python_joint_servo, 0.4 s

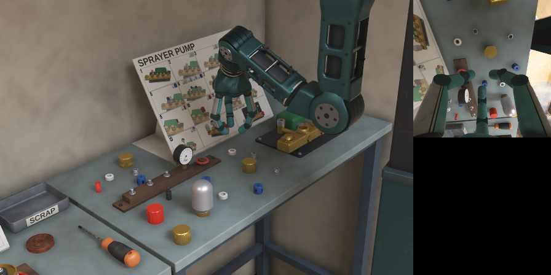R joints 4 -7 127 -27 -89 -142, 363 -67 129, 0 0 -100, -67 75 0, 32, tips 0 -24 152, 21 12 153, -21 12 153. Torso joints 811. Base. Camera -300 1001 707, 51 -74 -44, -83 -56 -3
arm.servo_j([0.062, -0.131, 2.211, -0.469, -1.545, -2.481])
arm.gripper.move(0.032)
arm.move_thumb(0.000, -0.024, 0.152)
arm.move_index(0.021, 0.012, 0.153)
arm.move_middle(-0.021, 0.012, 0.153)
torso.move(0.811)
base.move(0.000, 0.000, 0.000)

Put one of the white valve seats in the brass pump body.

arm.servo_j([0.059, -0.132, 2.213, -0.471, -1.545, -2.478])
arm.move_thumb(0.000, -0.024, 0.153)
base.move(0.010, -0.001, -0.154)
